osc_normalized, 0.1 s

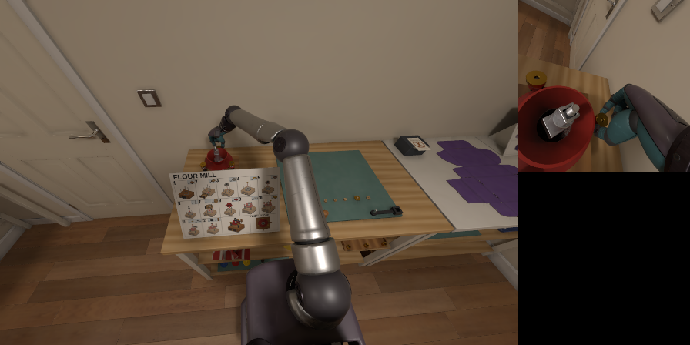R 721 305 158, 0 0 -100, 49 87 0, 12, tips 17 27 124, 16 64 126, 7 45 70, -10 42 62, -21 41 56. Base. Camera 21 149 759, 65 -5 -76, -8 -100 0

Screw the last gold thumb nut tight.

[0.000, 0.000, 0.000, 0.000, 0.000, 0.000, 0.63, -0.005, -0.013, 0.000, -0.001, 0.010, 0.000, 0.000, 0.000, 0.000, 0.000, 0.000, 0.000, 0.000, 0.000, 0.000, 0.000, 0.000, 0.000]
